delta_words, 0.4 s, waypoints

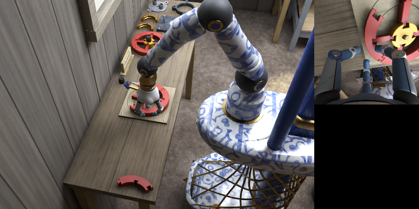R -57 991 855, -3 100 3, 80 1 60, 39, tips 0 -25 146, 26 16 147, -23 13 146. Base. Camera 1047, -2 74 67, 100 2 0

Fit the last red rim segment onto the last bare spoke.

R left 28 up 17 near 133 ccw 26 tipright 2 open 4t500496500i500499499m497502501 B500500500
